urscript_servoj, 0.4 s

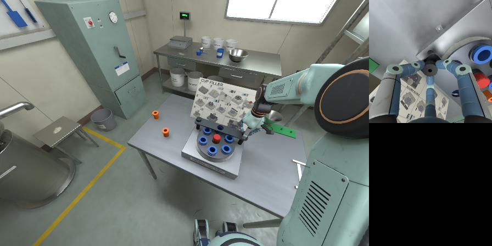R joints 10 22 99 1 51 -100, 473 -86 167, -1 -1 -100, 1 100 -1, 26, tips 0 -22 145, 18 10 146, -18 10 145. Torso joints 260. Base. Camera 51 216 706, 66 5 -75, 7 -100 0
servoj([0.1727, 0.3764, 1.7324, 0.0231, 0.8919, -1.7469])
rq_move(208)
set_thumb([0.000, -0.022, 0.145])
set_index([0.018, 0.010, 0.146])
set_middle([-0.018, 0.010, 0.145])
set_torso([0.260])
set_base([0.000, 0.000, 0.0000])

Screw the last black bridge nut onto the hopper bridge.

servoj([0.1849, 0.3755, 1.7416, 0.0493, 0.8752, -1.4970])
rq_move(235)
set_thumb([0.000, -0.012, 0.141])
set_index([0.007, 0.003, 0.140])
set_middle([-0.008, 0.005, 0.141])
